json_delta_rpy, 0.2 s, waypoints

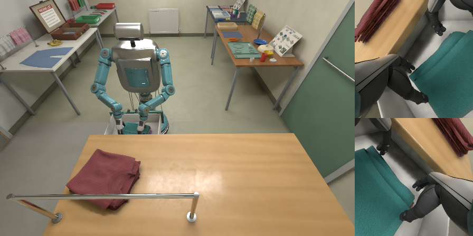R 539 -98 730, -24 0 -97, 97 0 -24, 79, tips 15 0 124, 22 94 126, 4 94 126. L 552 75 729, -20 6 -98, -94 26 21, 80, tips 15 1 124, 21 -95 126, 4 -94 126. Base. Camera 1414 387 1793, -70 -2 -72, -2 100 -1

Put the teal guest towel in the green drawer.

{"right": {"position": {"x": 2.0, "y": -4.0, "z": 3.8}, "rotation": {"roll": 0.0, "pitch": -3.5, "yaw": 0.0}, "grip": 0.91, "thumb": {"thumb_x": 0.0, "thumb_y": -3.8, "thumb_z": 0.0}, "index": {"index_x": 0.0, "index_y": 3.8, "index_z": 0.0}, "middle": {"middle_x": -0.1, "middle_y": 3.9, "middle_z": 0.0}}, "left": {"position": {"x": 1.0, "y": 3.7, "z": 2.8}, "rotation": {"roll": -1.0, "pitch": -3.5, "yaw": 0.0}, "grip": 0.92, "thumb": {"thumb_x": 0.0, "thumb_y": 3.7, "thumb_z": 0.0}, "index": {"index_x": 0.0, "index_y": -3.8, "index_z": 0.0}, "middle": {"middle_x": 0.0, "middle_y": -4.0, "middle_z": 0.0}}, "base": {"forward": 0.1, "left": 0.2, "turn_left": 0.0}}
